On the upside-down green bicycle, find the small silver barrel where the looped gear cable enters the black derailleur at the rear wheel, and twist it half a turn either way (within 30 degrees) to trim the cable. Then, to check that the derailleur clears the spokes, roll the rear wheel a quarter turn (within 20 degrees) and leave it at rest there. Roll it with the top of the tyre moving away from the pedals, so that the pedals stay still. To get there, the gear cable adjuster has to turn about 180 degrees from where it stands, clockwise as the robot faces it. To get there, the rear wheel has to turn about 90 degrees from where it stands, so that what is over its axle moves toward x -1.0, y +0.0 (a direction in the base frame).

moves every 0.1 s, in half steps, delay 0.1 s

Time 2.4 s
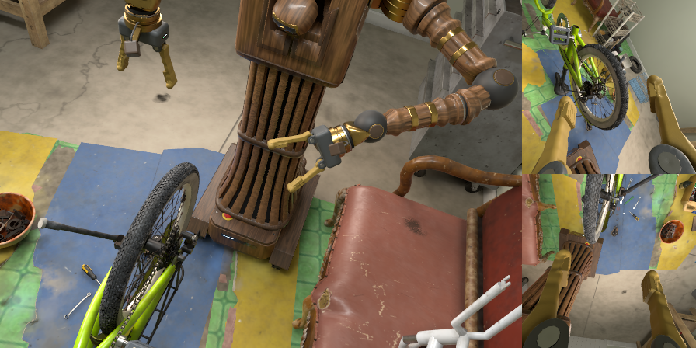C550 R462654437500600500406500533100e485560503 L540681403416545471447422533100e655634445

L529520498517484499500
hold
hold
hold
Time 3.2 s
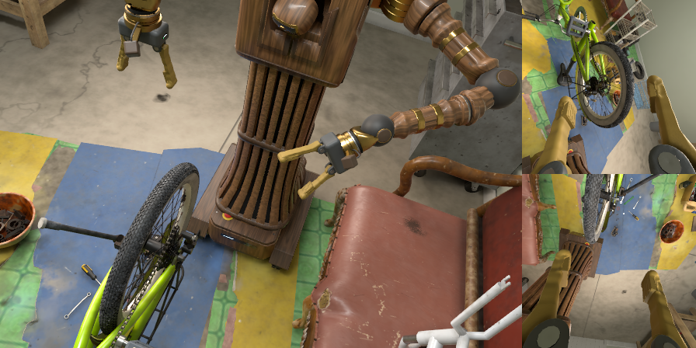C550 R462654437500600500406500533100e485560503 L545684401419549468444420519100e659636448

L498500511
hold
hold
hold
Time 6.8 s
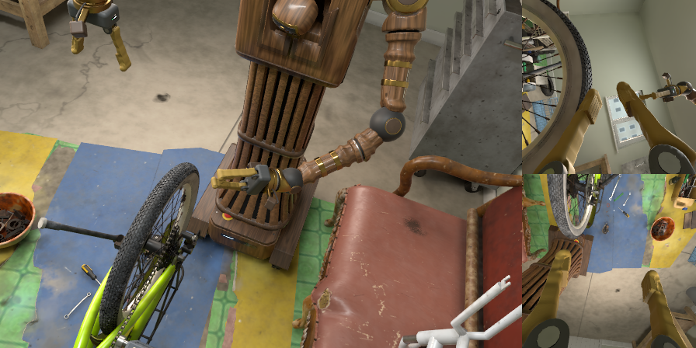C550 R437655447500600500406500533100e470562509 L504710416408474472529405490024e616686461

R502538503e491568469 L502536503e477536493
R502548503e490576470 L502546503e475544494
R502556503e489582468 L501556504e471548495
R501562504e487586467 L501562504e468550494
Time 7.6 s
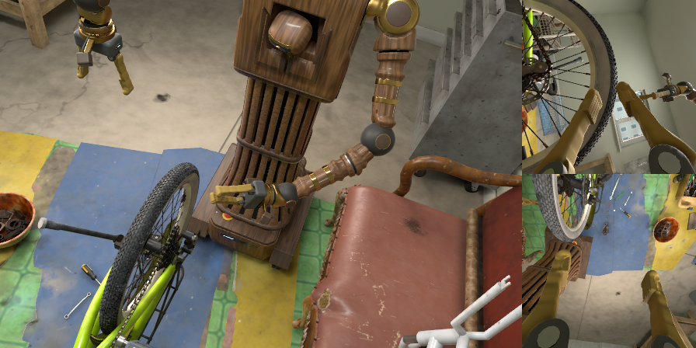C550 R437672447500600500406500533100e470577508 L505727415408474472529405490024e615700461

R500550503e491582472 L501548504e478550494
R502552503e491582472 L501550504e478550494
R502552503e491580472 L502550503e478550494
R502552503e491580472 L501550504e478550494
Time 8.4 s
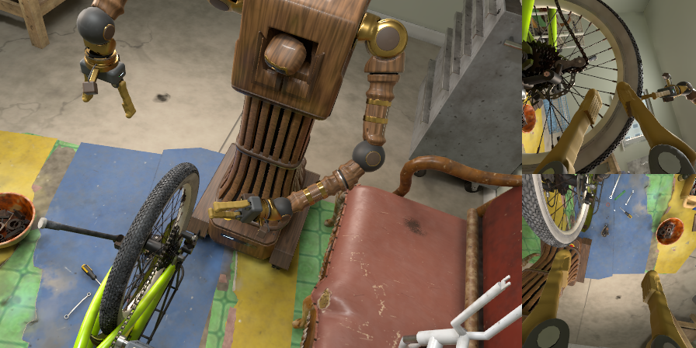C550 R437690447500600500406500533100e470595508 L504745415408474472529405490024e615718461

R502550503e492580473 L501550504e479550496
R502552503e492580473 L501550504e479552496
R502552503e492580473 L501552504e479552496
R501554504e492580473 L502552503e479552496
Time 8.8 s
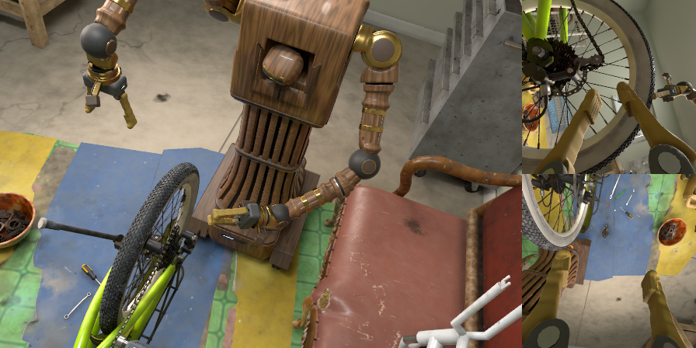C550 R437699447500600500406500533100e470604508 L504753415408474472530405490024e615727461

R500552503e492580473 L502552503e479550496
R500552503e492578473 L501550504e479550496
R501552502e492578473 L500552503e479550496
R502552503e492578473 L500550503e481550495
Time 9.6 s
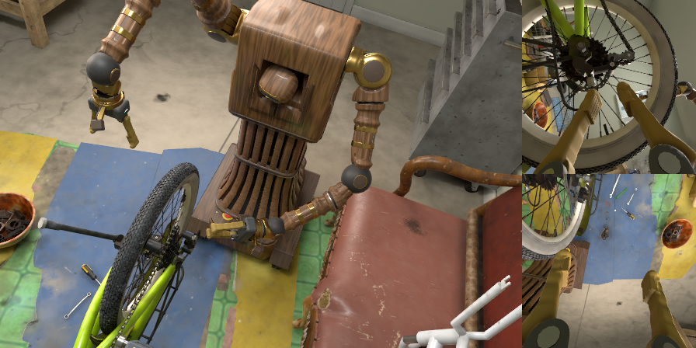C550 R437718447500600500406500533100e470624508 L505773415408474472529405490024e615747461

R501540502e494574479 L501538504e491550494
R501528502e496562478 L501528502e491538494
R501516502e495548476 L501516502e486524495
Le484508495
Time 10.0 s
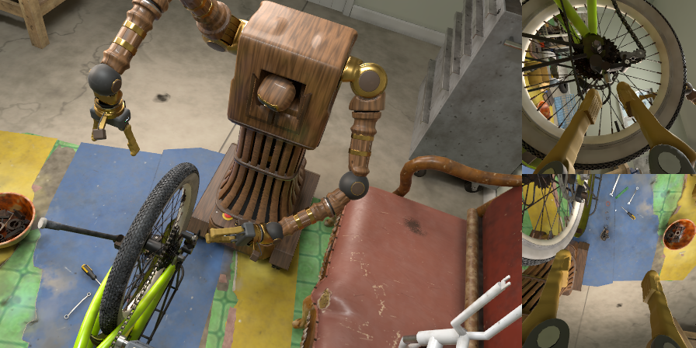C550 R437723447500600500406500533100e470631508 L504778415408474472529405490024e615754461

hold
hold
R501500504
hold
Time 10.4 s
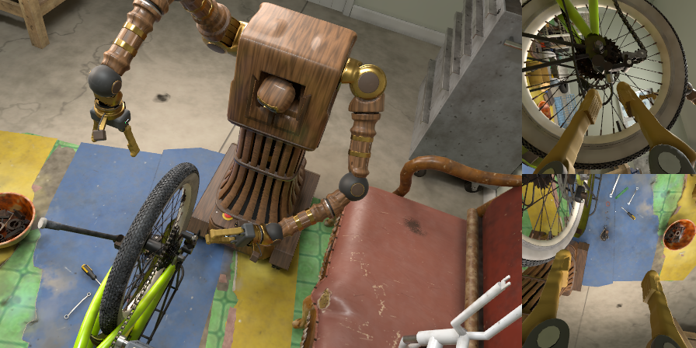C550 R437724446500600500406500533100e470632508 L504779415408474472529405490024e616755461

hold
L482490499
L465480494
L450476490
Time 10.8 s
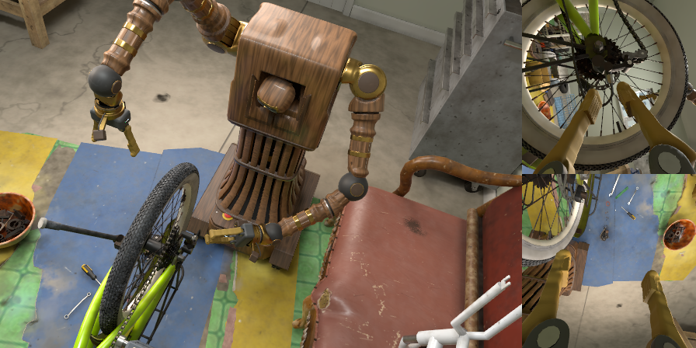C550 R437724447500600500406500533100e470632508 L502778415408474472530405490024e613755460

L449476489
L456482491
L467486493
L479490496
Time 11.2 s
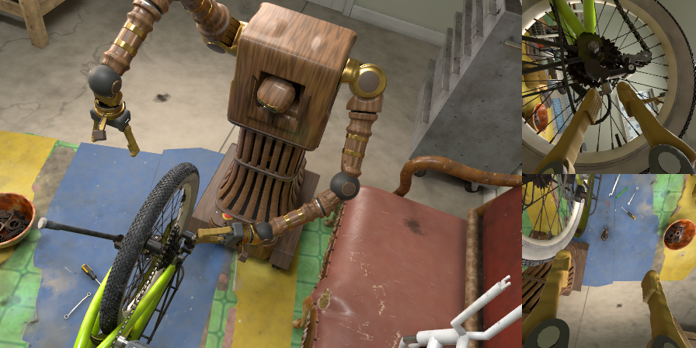C550 R437724447500600500406500533100e470632508 L495775413408474472530405490024e608753459

L490494500
hold
L501496504501500502476
hold
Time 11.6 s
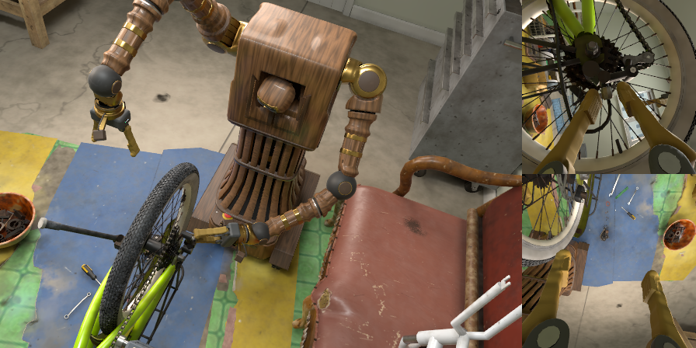C550 R437724447500600500406500533100e470632508 L493774412408474472529405490024e605753459

hold
L502494503500498500500
hold
hold
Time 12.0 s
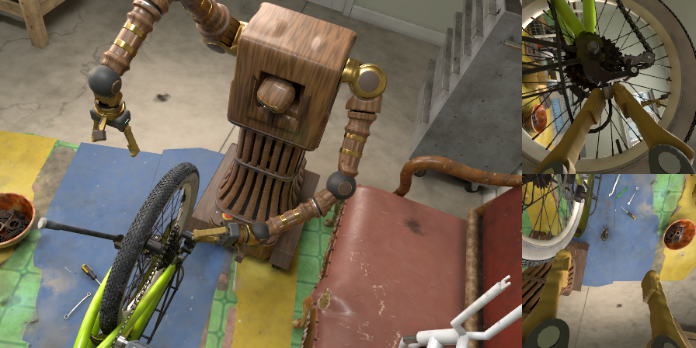C550 R437724447500600500406500533100e470632508 L493775412408474471530405489012e604753459

hold
hold
hold
hold
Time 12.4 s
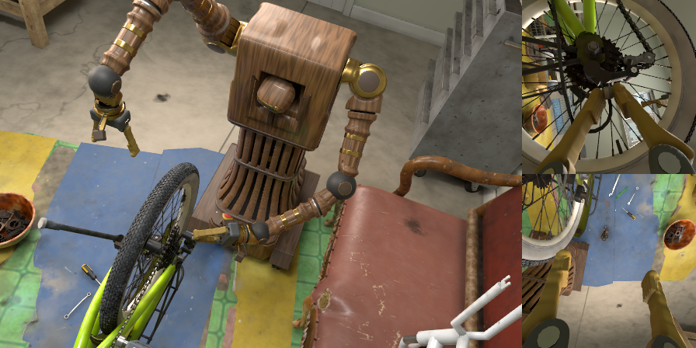C550 R437724447500600500406500533100e470632508 L493775412408475471530405490012e605753459

hold
hold
L502496503493500485500
L501496502490500470500
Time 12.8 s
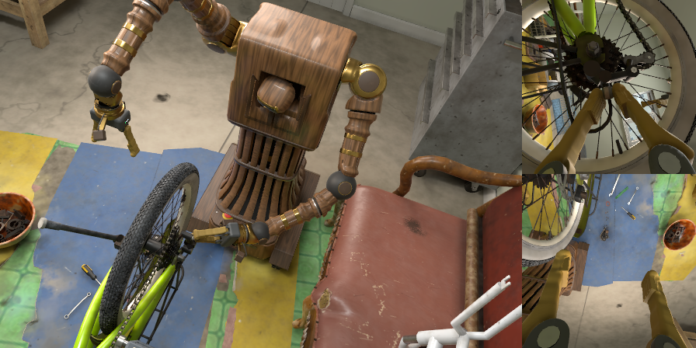C550 R437724447500600500406500533100e470632508 L493775412408475471529405490012e605753459

L501498502486500458500
L501498502483500455500
L501498502482500453500
L502498503482500453500
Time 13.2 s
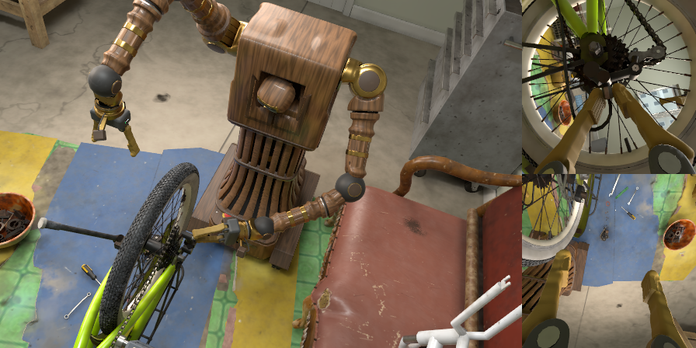C550 R437724447500600500406500533100e470632508 L493775412404495472507400497012e611751456

L501496504482500453500
L501496504483500455500
L502496503483500455500
L501496502482500453500e485474477
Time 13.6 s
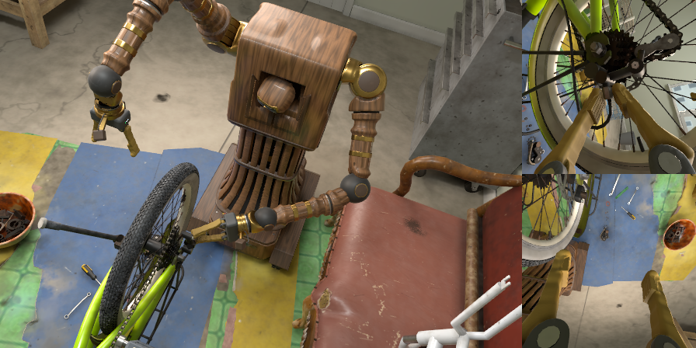C550 R437724447500600500406500533100e470632508 L493776412406521472476403508012e615751456

L501496502482500453500
L501496502482500453500
L501496502482500453500
L501494502482500453500
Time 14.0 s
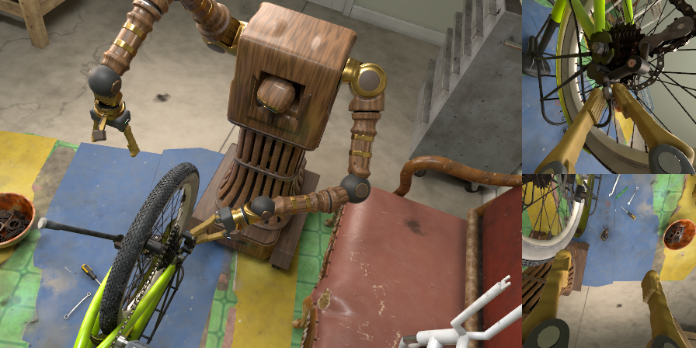C550 R437724447500600500406500533100e470632508 L493776412414540469454412515012e613748454

L501494502482502453500
L501494502482502453500
L501494502482502453500
L501494502482502453500
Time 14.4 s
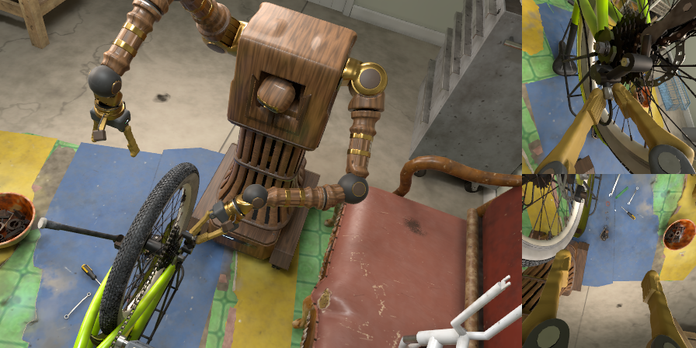C550 R437724447500600500406500533100e470632508 L493776412427559464432430522012e609742449

L501494502484502452500
L501494502484502452500
L501492502482502453500
L501492502483500455512
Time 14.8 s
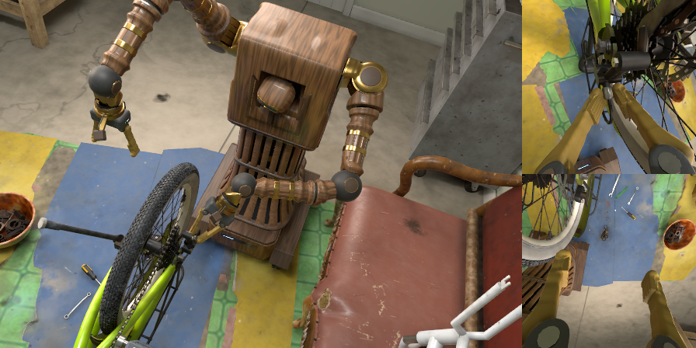C550 R437724447500600500406500533100e470632508 L494777412445573459416453528012e601734445

L500492503489500468500
L500492503492502483500
hold
L501500502500500500500
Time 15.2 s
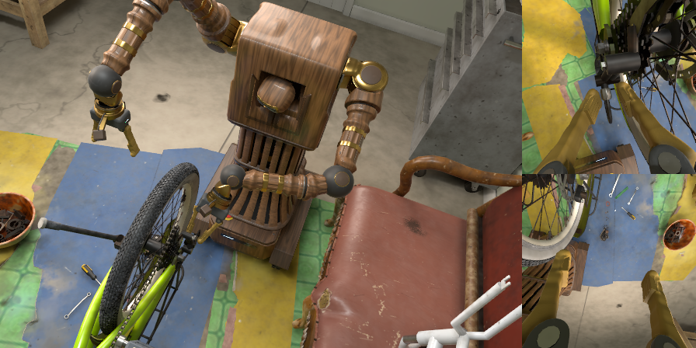C550 R437724447500600500406500533100e470632508 L494776412458578454410470531024e592729443

L500498503504500515500
L500498503510500530500e532532509
L502498503513500540500
L502498503515500546500
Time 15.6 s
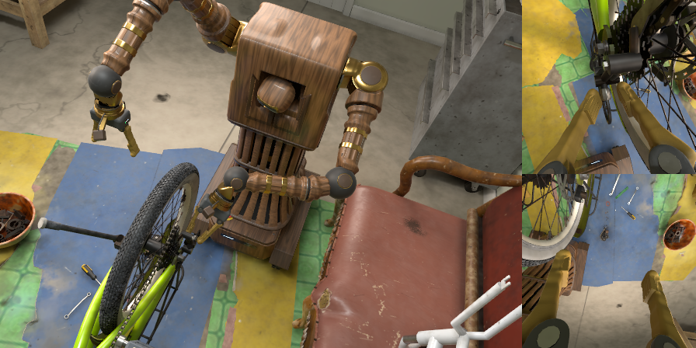C550 R437724447500600500406500533100e470632508 L493776412451575456413460530024e595730443

L500498503516500548500
L500498503516500548500
L500496503516500548500
L501496504515500549500
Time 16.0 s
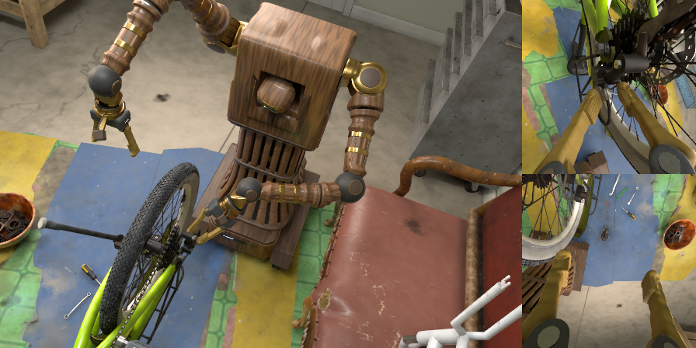C550 R437724447500600500406500533100e470632508 L493776412432563463427436525024e604738446

L501496504515500549500
L499496506514500547500
L501496504515500546500
L499498506516500548500
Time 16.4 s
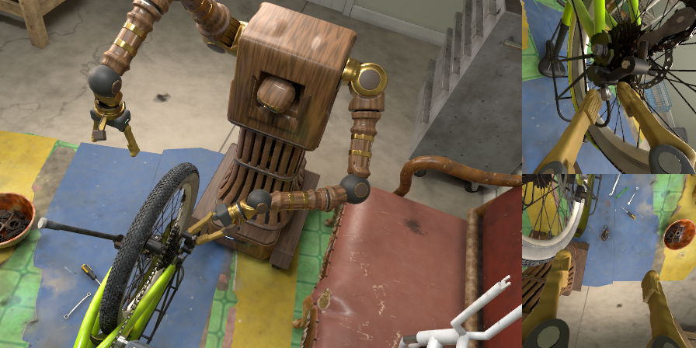C550 R437724447500600500406500533100e470632508 L493775412417546468447417518024e611744450

L501498504516500548500
L499496506516500548500
L500494507515500549500
L500496507515500549500
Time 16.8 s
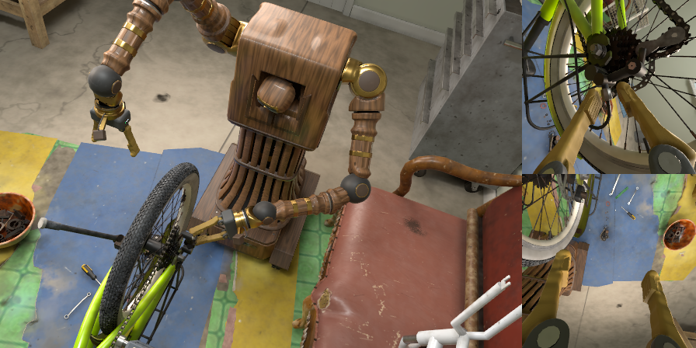C550 R437724447500600500406500533100e470632508 L493775412408525471472405509024e614749455

L502496506516500548500
L501494504516500548500
L501494504516500548500
L501494504515500549500
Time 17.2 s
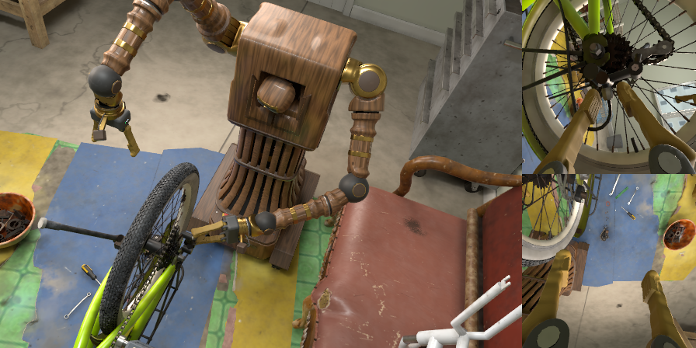C550 R437724447500600500406500533100e470632508 L493775412404501472499400500024e614751456

L502494506515500549500
L504494505514502545500
L502494506510502533500
hold
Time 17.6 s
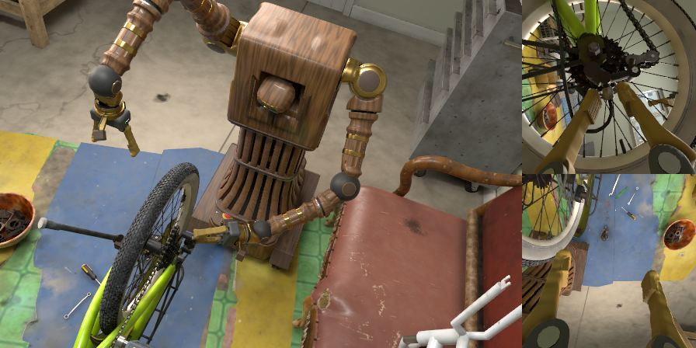C550 R437724447500600500406500533100e470632508 L493775412407477472527404491024e605752458

hold
L502496506501500502476
hold
hold
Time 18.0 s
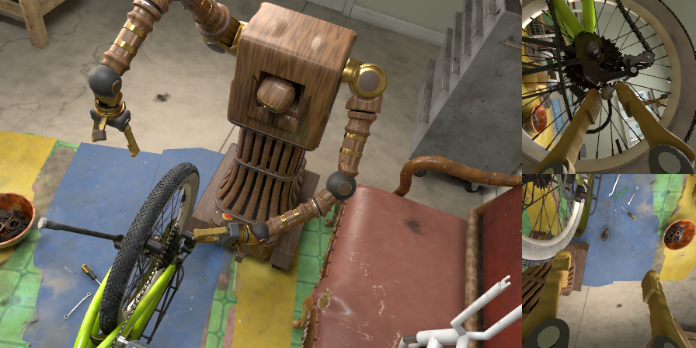C550 R437724447500600500406500533100e470632508 L493775412408474472530405489012e604752458

hold
L502496503499498498500
L502496503493498485500
L501498502490498470500
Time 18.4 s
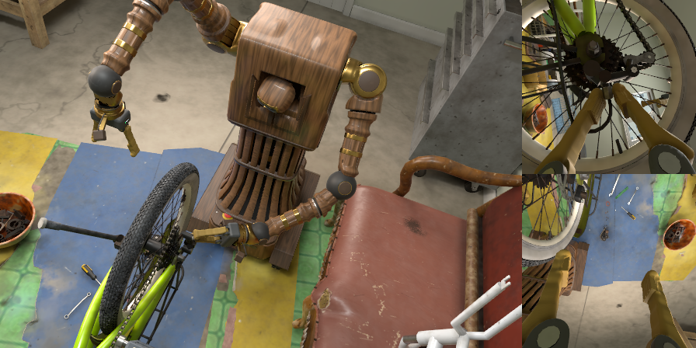C550 R437724447500600500406500533100e470632508 L493775412408475471529405490012e604752458

L501498502486500458500
L501498502483500455500
L502498503483500455500
L502498503482500453500
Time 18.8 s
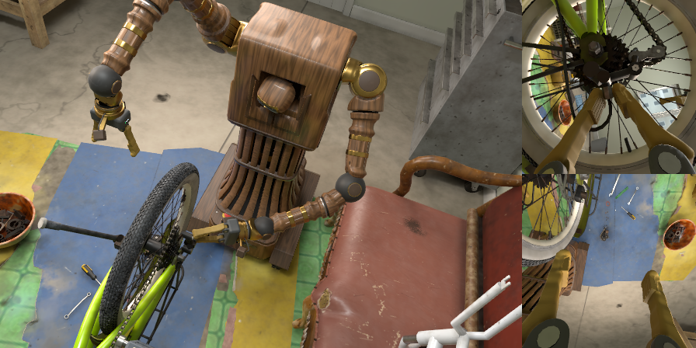C550 R437724447500600500406500533100e470632508 L493775412404495473507400497012e611751456

L502496503482500453500
L502496503482500453500
L502496503482500453500
L502496503482500453500
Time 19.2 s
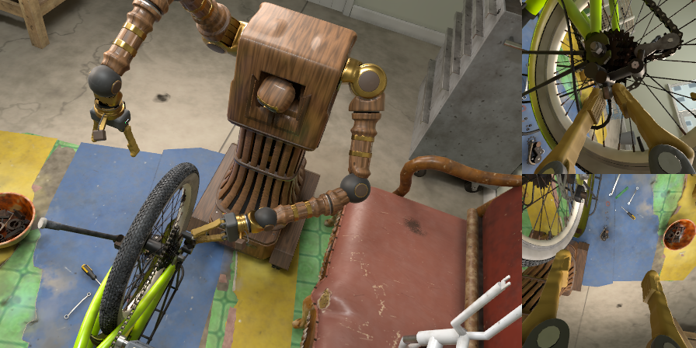C550 R437724447500600500406500533100e470632508 L493776412406518472479402506012e615750456

L501496502482500453500
L501496502483500455500
L501494502483500455500e471460465
L501494502482500453500
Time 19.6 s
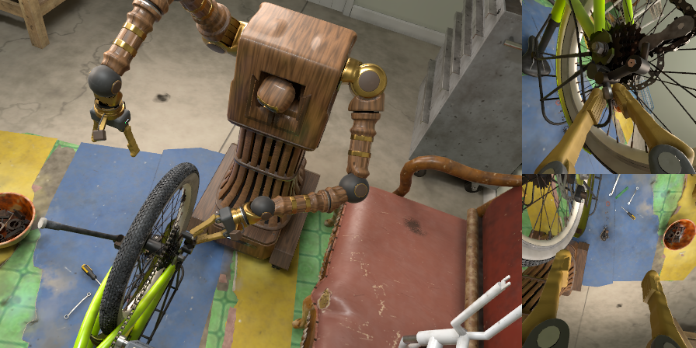C550 R437724447500600500406500533100e470632508 L493776412414540469454412515012e613749455

L501494502482500453500
L501494502482502453500
L501494502482502453500
L501494502482502453500
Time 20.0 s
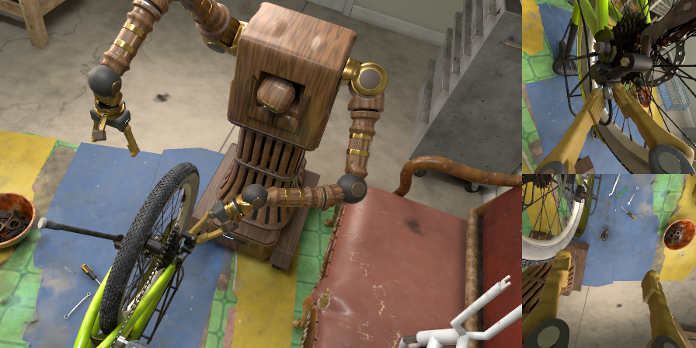C550 R437724447500600500406500533100e470632508 L493777412427559464432430522012e609743450

L501492502482502453500
L501492502482502453500
L501492502484502452500
L501492502483502455500
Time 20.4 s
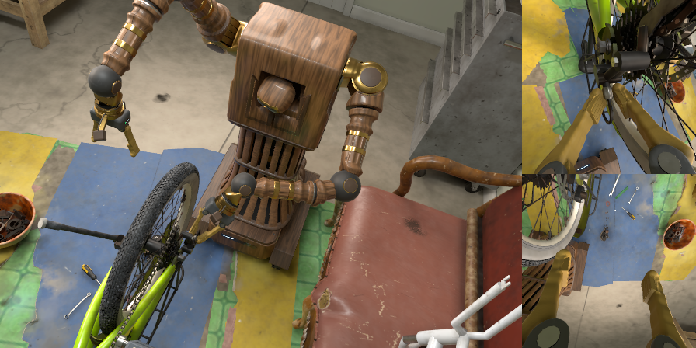C550 R437724447500600500406500533100e470632508 L494777412445573458416453528012e601736446

L501492502489502468500
L498490501492502483500
hold
hold
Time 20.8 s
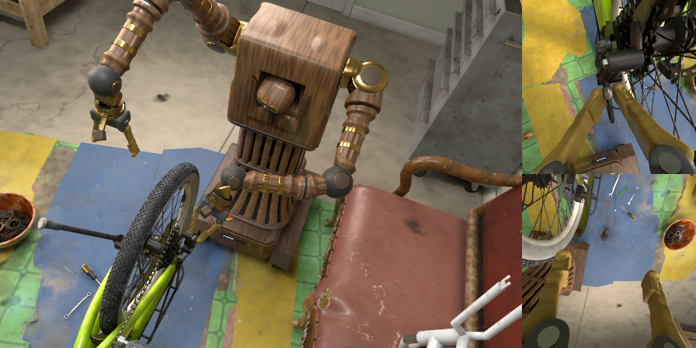C550 R437724447500600500406500533100e470632508 L494777412459579454410470531012e592731444

hold
L498490501498500501512
hold
hold
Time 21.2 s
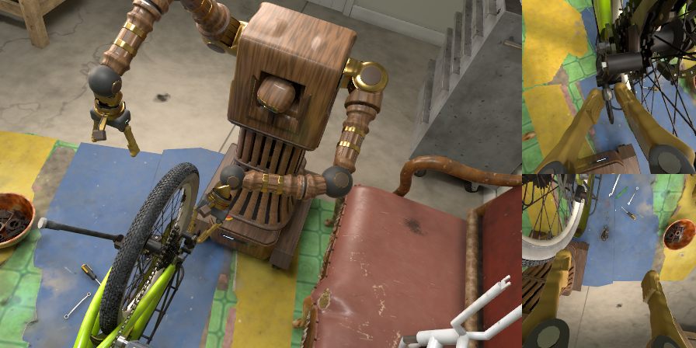C550 R437724447500600500406500533100e470632508 L493776412459578454410470531024e592730444

L501500504
R507496500497500500500 L503496508
R535480476488500491500 L513480518
R567460446478498484500 L529458525
R591444425470498477500 L555442529e545494486
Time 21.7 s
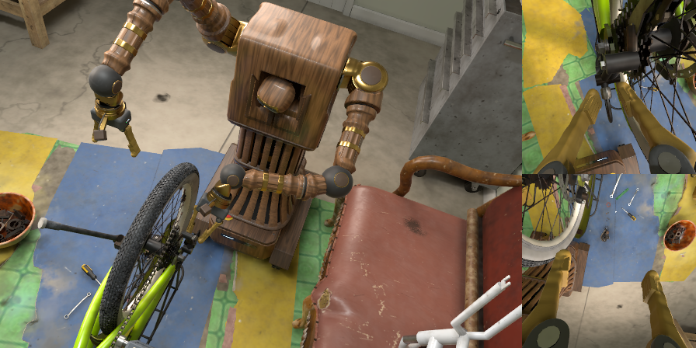C550 R439723444503600497406503533100e470631510 L494774413458578454410470531024e594730443

R601438418468498474500 L579438528500500500540
R604438418465498474500 L599442520500500500540
R604440418465496474500 L611448514500500500540
R601450418466496475500 L610454509500500500540
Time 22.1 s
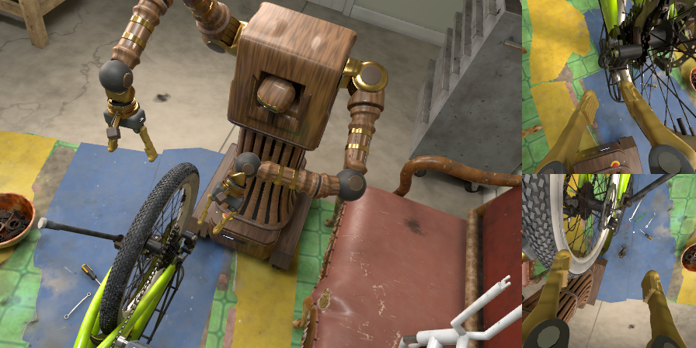C550 R453714432514597482407520530100e471630511 L505766417458578454410470531042e603729441

R594470418470498477500 L602460508500500497537
R577512423479498483500 L572472505
R559554432487500490500
R539572445
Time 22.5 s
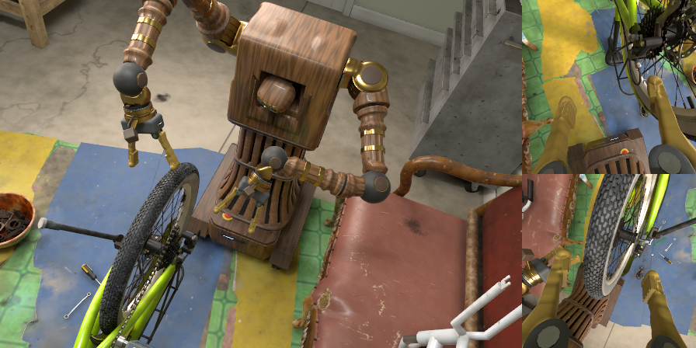C550 R469709418526590466410535524100e470631510 L521759418458578453410470531099e619726439

R528570461 L504498502500500500500
R517548477
hold
hold
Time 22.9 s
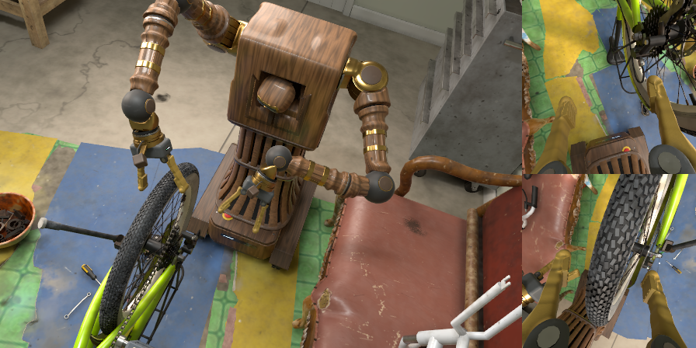C550 R474720410528589464410538523100e471637501 L523759418458578454410470531099e621725439

R500500503500500500460
R501498504500500500460
R501498504500500500460
R501498504500500500460
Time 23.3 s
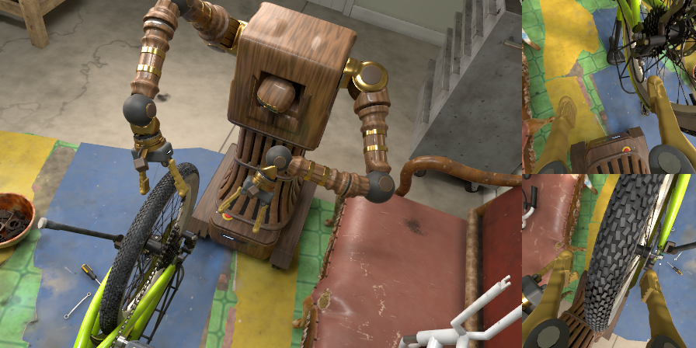C550 R474721410528589464410538523087e471638500 L523759418458578454410470531099e621725439

R501498504500500500468
hold
hold
hold
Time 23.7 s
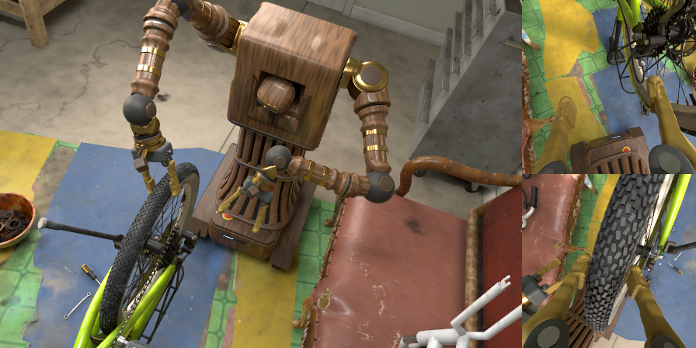C550 R475721410529589464411538523045e471638500 L523759418458578454410470531099e621725439

R495500504
hold
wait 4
L498502501
hold
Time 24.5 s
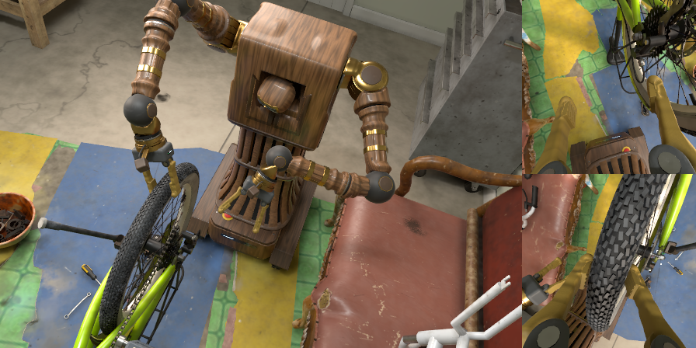C550 R475721409529589464410538523045e471638500 L523759418458578454410470531099e621725439

hold
hold
hold
R502506526495498504500
R510512550489494506500
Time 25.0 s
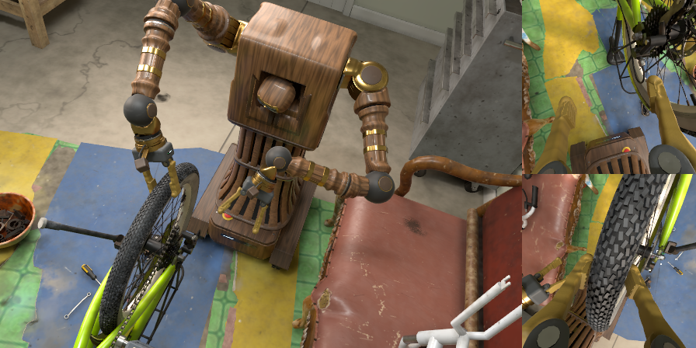C550 R475721409529589464410538523045e471638500 L523759417458578454410470531099e621725439

R519524578484488509500
R524536595484484512500
R527548605483482513500 L500498503
R527560608481480515500
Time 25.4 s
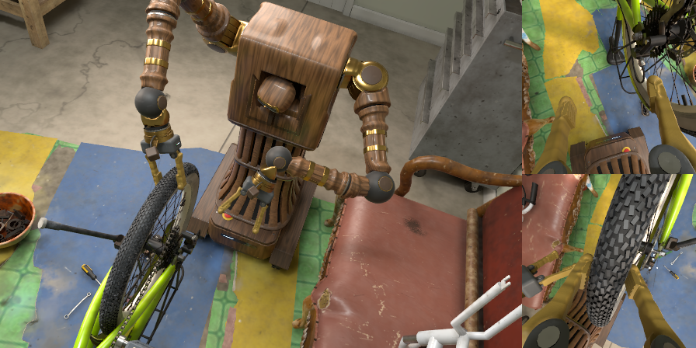C550 R478723419525587458408535517045e469632508 L523759417458578454410470531099e621725439

R524572605479480516500
R522580599478480517500
R516586591477482520500
R513594583477484520500
